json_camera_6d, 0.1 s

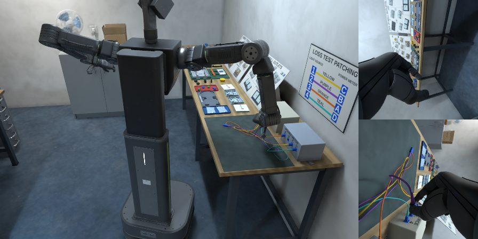R 428 29 1353, 56 35 75, -64 -39 66, 1, tips 13 29 104, 14 48 106, 6 37 53, -9 36 47, -18 35 43. L -445 -315 1723, 0 22 98, -100 1 0, 13, tips 12 -22 104, 13 -58 106, 5 -37 62, -8 -34 56, -18 -33 50. Base. Camera 836, -1 -86 -52
{"right": {"position": [0.428, 0.029, 1.353], "rotation": [-0.527, 0.850, -0.008, -0.642, -0.392, 0.659], "gripper": 0.001, "thumb": [0.013, 0.029, 0.104], "index": [0.014, 0.048, 0.106], "middle": [0.006, 0.037, 0.053], "ring": [-0.009, 0.036, 0.047], "little": [-0.018, 0.035, 0.043]}, "left": {"position": [-0.445, -0.315, 1.723], "rotation": [0.015, 0.975, -0.221, -1.000, 0.015, -0.002], "gripper": 0.013, "thumb": [0.012, -0.022, 0.104], "index": [0.013, -0.058, 0.106], "middle": [0.005, -0.037, 0.062], "ring": [-0.008, -0.034, 0.056], "little": [-0.018, -0.033, 0.050]}, "base": [0.000, 0.000, 0.000]}

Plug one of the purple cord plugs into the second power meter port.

{"right": {"position": [0.461, 0.050, 1.337], "rotation": [-0.638, 0.754, 0.154, -0.374, -0.478, 0.795], "gripper": 0.000, "thumb": [0.014, 0.039, 0.101], "index": [0.015, 0.038, 0.102], "middle": [0.006, 0.037, 0.053], "ring": [-0.009, 0.036, 0.047], "little": [-0.018, 0.035, 0.043]}, "left": {"position": [-0.445, -0.315, 1.723], "rotation": [0.015, 0.975, -0.222, -1.000, 0.015, -0.002], "gripper": 0.013, "thumb": [0.012, -0.022, 0.105], "index": [0.013, -0.058, 0.106], "middle": [0.005, -0.037, 0.062], "ring": [-0.008, -0.034, 0.055], "little": [-0.018, -0.033, 0.050]}, "base": [0.000, 0.000, 0.000]}
